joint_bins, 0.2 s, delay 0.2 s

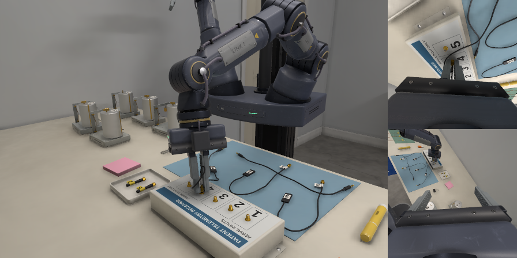R joints -20 -24 -8 107 0 52 121, 388 -205 471, 68 43 -59, 71 -58 40, 110. L joints 0 69 4 44 -41 64 71, 699 230 57, 15 21 -97, -81 59 0, 8. Torso joints 521. Camera 1085 553 346, -72 -62 -32, -65 76 -4

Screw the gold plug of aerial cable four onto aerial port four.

128 128 128 128 128 128 128 255 128 128 128 128 128 128 128 16 128
